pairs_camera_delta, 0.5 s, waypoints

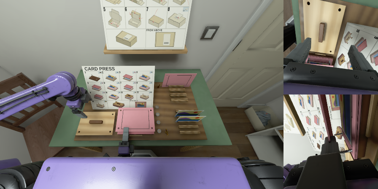R -86 198 600, -1 -81 59, 0 59 81, 3. L -299 70 581, 0 54 84, 0 -84 54, 94. Base. Head 0 57. Camera 703, 0 -54 -84

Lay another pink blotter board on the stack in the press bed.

R: position x=+0 y=+5 z=+8 rotation rx=+0.1 ry=+0.0 rz=-0.1 grip=-3 | L: position x=+0 y=+0 z=+0 | base forward=+0 left=+0 turn_left=+0.0
